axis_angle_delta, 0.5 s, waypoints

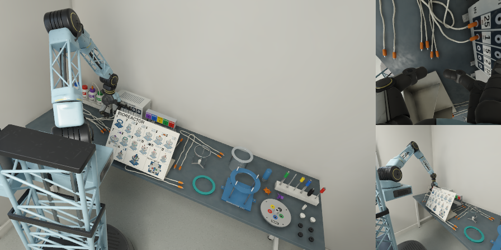R 676 93 952, 3 -4 -100, 81 -59 5, 34, tips 0 -37 161, 30 125 157, 0 21 160, -30 125 157. Base. Camera -588 -432 2015, 78 1 -62, 15 -97 17

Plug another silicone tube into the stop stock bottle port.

position: 1.2 0.6 -7.7; rotation: 0.06 -0.92 -0.39 1.7; gripper: 2.0; thumb: 0.0 1.2 -0.3; index: 0.0 0.0 0.0; middle: 0.0 -0.4 0.0; ring: 0.0 -0.1 0.1
base: 0.0 0.0 0.0
